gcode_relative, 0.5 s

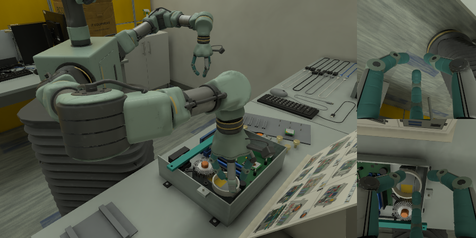R 502 -335 148, 13 -7 -99, -92 -38 -9, 43, tips 0 -29 147, 26 15 146, -25 15 147. L 445 361 183, 0 0 -100, 36 -93 0, 29, tips 0 23 147, 20 -11 147, -19 -11 146. Base. Camera 398 -775 587, -6 86 -51, 100 6 -2

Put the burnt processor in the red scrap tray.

T1 G91 G1 X61.6 Y103.8 Z0.2 A0.3 B1.3 C11.0 S42.7
T2 G91 G1 X0.0 Y0.6 Z-0.2 A0.0 B0.0 C0.0 S28.7
